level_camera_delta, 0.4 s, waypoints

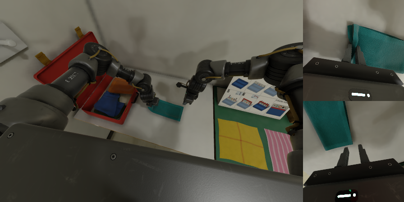R 233 602 375, -1 99 11, 34 -11 93, 30. L 12 681 397, 18 96 23, 94 -10 -34, 12. Base. Head 10 58. Camera 1499, 0 85 53, 100 0 0

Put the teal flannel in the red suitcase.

R500501501500500500500 L504503498500500501494 B500500500
